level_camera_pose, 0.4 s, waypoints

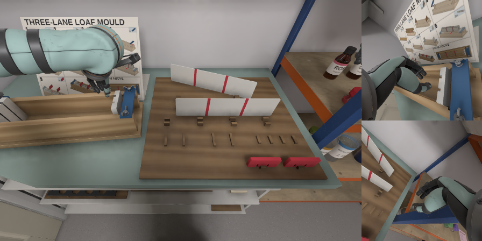R 399 186 317, 0 100 0, 17 0 99, 21, tips 13 22 105, 20 56 105, 6 56 105. L -234 316 385, -7 100 5, 77 9 -64, 20, tips 13 -23 104, 18 -56 105, 4 -55 105. Base. Head 0 40. Camera 468, 0 76 65, 100 0 0
R600547329500600500517500599021t500500500i500500500m500500500 L442579346493600505577509436020t500500500i500500500m500500500 B500500500 E500500

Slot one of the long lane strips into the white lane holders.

Rt500499500 L480579349496600506548508413020
